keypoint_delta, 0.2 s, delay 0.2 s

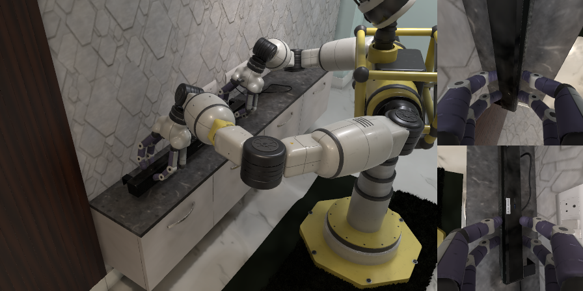R 56 1022 1696, -44 89 -13, -77 -31 56, 41, tips 30 -30 233, 29 36 232, -29 38 235, -29 -38 234. L -253 1024 1265, -44 89 -13, 77 29 -56, 50, tips 30 40 234, 29 -36 235, -29 -34 231, -29 32 233. Camera 1119, 0 58 81, 100 0 0

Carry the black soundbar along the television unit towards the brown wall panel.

R469524450488497510511505493t500531486i500459486m500448476r500549478 L469522448490497515513505497t500465487i500553474m500539486r500453478
